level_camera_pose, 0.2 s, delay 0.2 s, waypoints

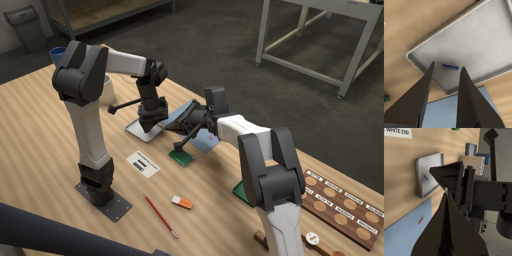R -97 584 631, -78 38 49, -40 -91 7, 2. L -190 667 726, 10 99 -1, -9 2 100, 33. Camera 700, -2 68 73, 100 3 0
R476646408422538549460409507002 L453667431510599499491502600033

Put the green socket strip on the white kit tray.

R465652405419540543459409506000 L451649425519598497505502600045
